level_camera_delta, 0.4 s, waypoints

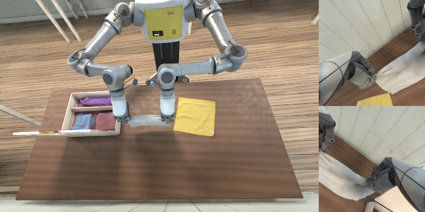R -226 739 308, 0 100 2, 1 2 -100, 0, tips 18 49 132, 25 58 135, 7 60 135, -11 54 131. L -32 752 309, 1 100 2, -1 -2 100, 0, tips 18 -48 132, 25 -62 135, 6 -61 134, -11 -57 131. Base. Camera 999, -8 89 44, 100 9 0

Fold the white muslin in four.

R500500460499500500500t501514494i498489496m500493497r500500500 L500500462499500500500t500489495i498512496m500503499 B500500500
